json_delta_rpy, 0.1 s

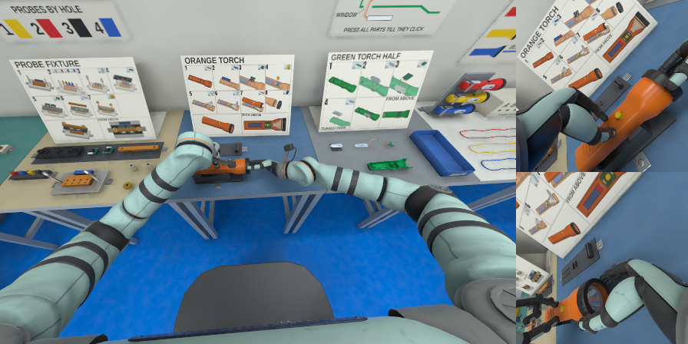R 497 -1 855, 0 100 -1, 71 0 -70, 64, tips 12 1 104, 18 78 105, 4 78 105. L 493 102 883, 2 0 -100, -100 0 -2, 5, tips 13 -27 105, 13 -53 105, 6 -37 62. Base. Head -4 48. Camera 134 -6 1349, 56 -4 -83, -7 -100 1

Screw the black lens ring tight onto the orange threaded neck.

{"right": {"position": {"x": -0.6, "y": -0.2, "z": 0.5}, "rotation": {"roll": 0.1, "pitch": -11.5, "yaw": 0.2}, "grip": 0.67, "thumb": {"thumb_x": 0.0, "thumb_y": 1.5, "thumb_z": 0.0}, "index": {"index_x": 0.0, "index_y": -1.2, "index_z": 0.0}}, "left": {"grip": 0.08}}
